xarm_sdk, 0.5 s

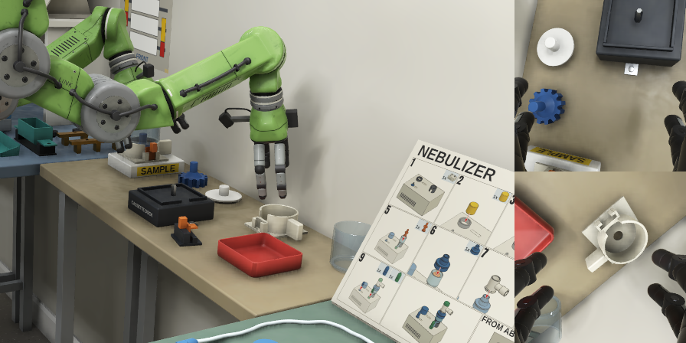R 567 -266 129, 29 5 -96, 70 67 24, 96, tips 18 -56 146, 18 55 147, -18 55 147, -18 -56 147. L 543 81 128, 16 -49 -86, -98 2 -19, 126, tips 18 74 147, 18 -74 147, -18 -74 147, -18 74 147. Base. Camera -558 -1338 579, 68 68 -28, 72 -69 9
right.set_servo_cartesian([567.3, -265.7, 128.8, 165.6, 9.2, 131.1])
right.set_gripper_position(644)
right.move_thumb(18.4, -56.2, 146.4)
right.move_index(18.4, 55.4, 146.6)
right.move_middle(-18.4, 55.3, 146.6)
right.move_ring(-18.4, -55.7, 146.7)
left.set_servo_cartesian([543.0, 80.8, 128.2, -167.6, -28.7, -97.1])
left.set_gripper_position(850)
left.move_thumb(18.4, 74.0, 146.6)
left.move_index(18.4, -74.1, 146.5)
left.move_middle(-18.4, -74.1, 146.5)
left.move_ring(-18.4, 74.1, 146.5)
base.move(0.0, 0.0, 0.0)

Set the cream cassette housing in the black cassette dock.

right.set_servo_cartesian([618.0, -233.7, 120.3, 179.4, 15.3, 167.9])
right.set_gripper_position(647)
right.move_thumb(18.4, -56.4, 146.4)
right.move_index(18.4, 55.7, 146.5)
right.move_middle(-18.4, 55.7, 146.5)
right.move_ring(-18.4, -55.7, 146.5)
left.set_servo_cartesian([543.3, 80.7, 128.0, -167.6, -28.8, -97.1])
base.move(0.0, 0.1, 0.0)
